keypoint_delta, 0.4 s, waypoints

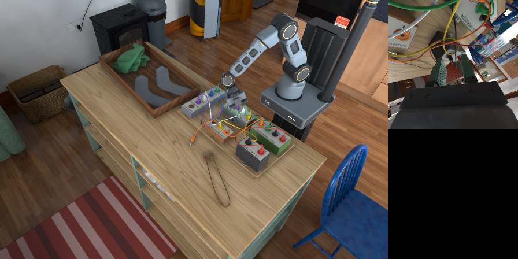R 254 973 989, 43 78 -45, 90 -40 17, 34. Base. Camera 1171, 1 74 67, 100 -1 0

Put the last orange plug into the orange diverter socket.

R459496504479503499458483438
